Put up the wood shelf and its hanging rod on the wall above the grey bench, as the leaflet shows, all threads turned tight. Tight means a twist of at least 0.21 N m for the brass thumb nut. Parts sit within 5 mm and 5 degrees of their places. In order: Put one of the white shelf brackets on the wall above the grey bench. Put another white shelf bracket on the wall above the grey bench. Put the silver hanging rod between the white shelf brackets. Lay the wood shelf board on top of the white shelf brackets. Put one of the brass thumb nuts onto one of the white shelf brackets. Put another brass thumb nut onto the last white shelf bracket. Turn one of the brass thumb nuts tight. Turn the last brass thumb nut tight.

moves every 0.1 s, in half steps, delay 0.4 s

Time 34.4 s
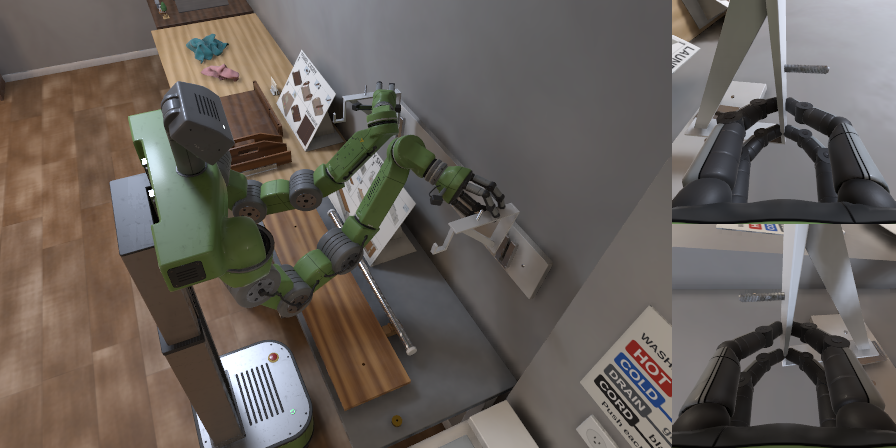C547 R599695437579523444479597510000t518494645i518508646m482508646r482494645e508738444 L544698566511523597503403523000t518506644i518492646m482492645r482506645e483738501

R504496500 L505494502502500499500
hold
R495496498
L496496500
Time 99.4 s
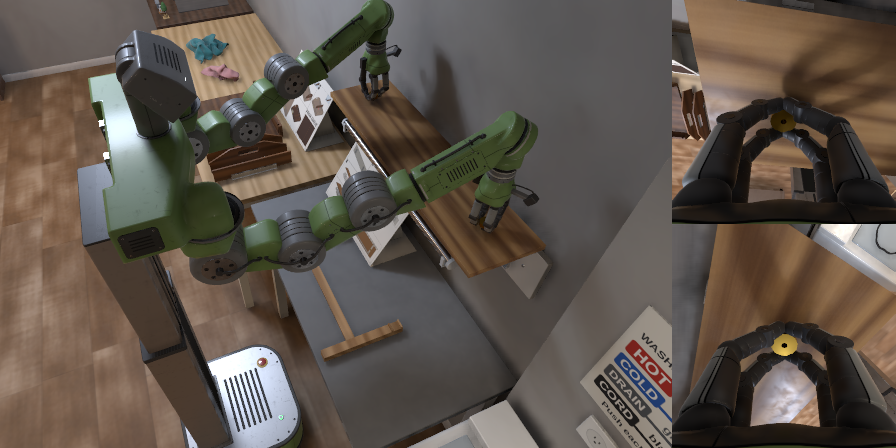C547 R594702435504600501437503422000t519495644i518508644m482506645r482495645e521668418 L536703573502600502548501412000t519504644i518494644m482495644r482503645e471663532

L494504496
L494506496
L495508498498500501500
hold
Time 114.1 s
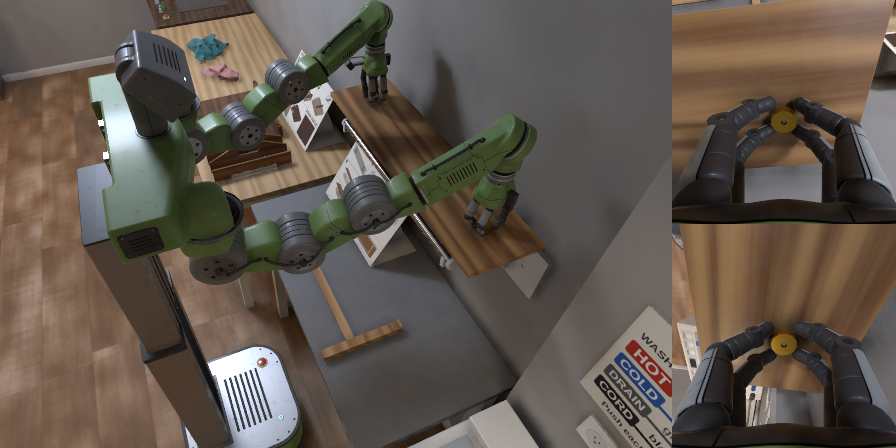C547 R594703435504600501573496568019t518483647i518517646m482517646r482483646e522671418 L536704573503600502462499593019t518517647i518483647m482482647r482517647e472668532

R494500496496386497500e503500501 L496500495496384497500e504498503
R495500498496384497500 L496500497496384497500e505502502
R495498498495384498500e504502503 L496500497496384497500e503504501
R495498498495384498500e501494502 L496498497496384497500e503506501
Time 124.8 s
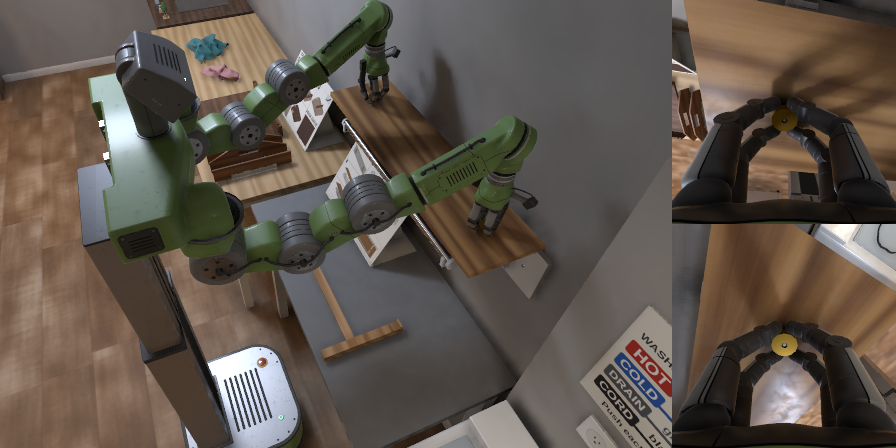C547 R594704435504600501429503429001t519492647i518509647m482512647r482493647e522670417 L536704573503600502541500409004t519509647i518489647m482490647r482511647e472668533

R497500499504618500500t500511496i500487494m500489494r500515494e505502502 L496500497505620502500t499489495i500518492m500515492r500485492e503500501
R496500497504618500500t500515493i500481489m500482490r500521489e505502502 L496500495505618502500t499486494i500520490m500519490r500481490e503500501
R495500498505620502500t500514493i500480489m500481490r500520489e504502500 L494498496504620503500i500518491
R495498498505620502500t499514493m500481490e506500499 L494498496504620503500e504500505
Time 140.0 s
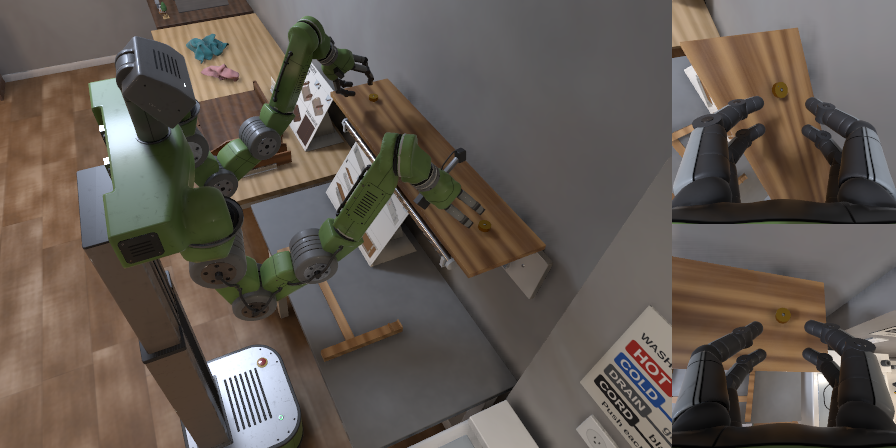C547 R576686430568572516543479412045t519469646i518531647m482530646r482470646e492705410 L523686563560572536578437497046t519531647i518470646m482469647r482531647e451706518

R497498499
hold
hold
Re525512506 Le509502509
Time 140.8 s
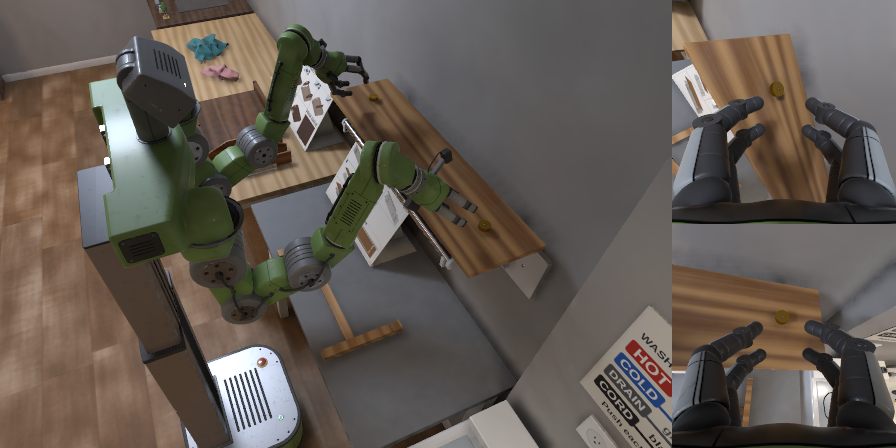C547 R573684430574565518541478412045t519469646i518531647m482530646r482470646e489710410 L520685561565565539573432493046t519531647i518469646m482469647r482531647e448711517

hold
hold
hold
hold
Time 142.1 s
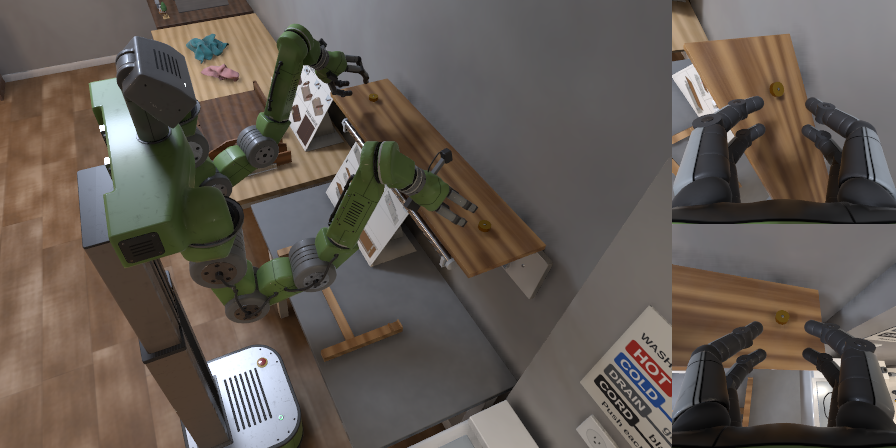C547 R573684430574565518541478412045t519469646i518531647m482530646r482470646e492711410 L520684561565566539573432493046t519531647i518469646m482469647r482531647e449711517

done
